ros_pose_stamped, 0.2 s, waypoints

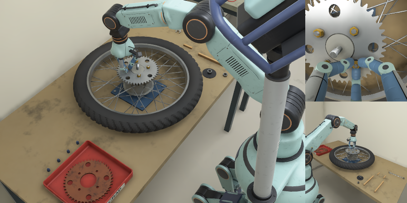R 581 88 145, -5 -8 -100, 49 87 -9, 8, tips 0 -13 146, 10 6 146, -10 6 146. Base. Camera -168 777 1083, 44 -49 -75, -76 -66 -1
pose: {position: {x: 0.5814, y: 0.0879, z: 0.1455}, orientation: {x: -0.252, y: -0.967, z: 0.044, w: 0.017}}
gripper: {position: 0.0084}
thumb: {thumb_x: 0.0000, thumb_y: -0.0127, thumb_z: 0.1461}
index: {index_x: 0.0104, index_y: 0.0062, index_z: 0.1460}
middle: {middle_x: -0.0103, middle_y: 0.0060, middle_z: 0.1462}
base: {forward: 0.0000, left: 0.0000, turn_left: 0.000}

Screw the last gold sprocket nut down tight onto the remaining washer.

pose: {position: {x: 0.5808, y: 0.0888, z: 0.1455}, orientation: {x: -0.483, y: -0.874, z: 0.049, w: 0.007}}
gripper: {position: 0.0000}
thumb: {thumb_x: 0.0000, thumb_y: -0.0057, thumb_z: 0.1428}
index: {index_x: 0.0021, index_y: 0.0015, index_z: 0.1413}
middle: {middle_x: -0.0018, middle_y: 0.0011, middle_z: 0.1412}
base: {forward: 0.0000, left: 0.0001, turn_left: 0.000}
